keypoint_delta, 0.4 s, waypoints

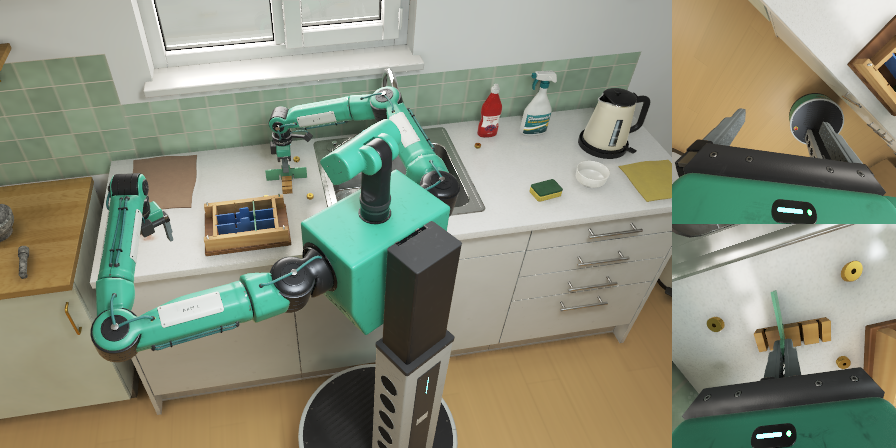R -208 1352 1684, 1 100 0, 9 0 -100, 3. L -526 1151 1108, 0 100 0, 78 0 63, 110. Base. Camera 1408, -1 70 72, 100 2 0

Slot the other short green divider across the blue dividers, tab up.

R492404488499499495501499505 B500500500
